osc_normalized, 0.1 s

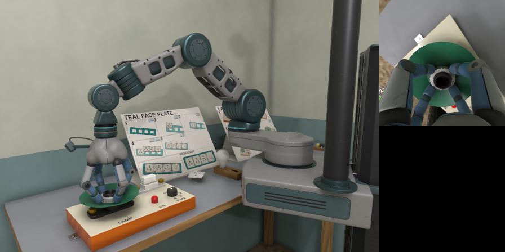R 479 327 87, 0 0 -100, -29 -96 0, 49, tips 0 -33 155, 35 0 157, 0 35 156, -33 0 156. Base. Camera -25 831 374, 45 -88 -15, -89 -45 -2

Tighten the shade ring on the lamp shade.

[0.000, 0.000, 0.000, 0.000, 0.000, 0.000, 0.57, 0.000, -0.041, 0.019, 0.069, 0.000, 0.038, 0.000, 0.069, 0.037, -0.062, 0.000, 0.037, 0.000, 0.000, 0.000]
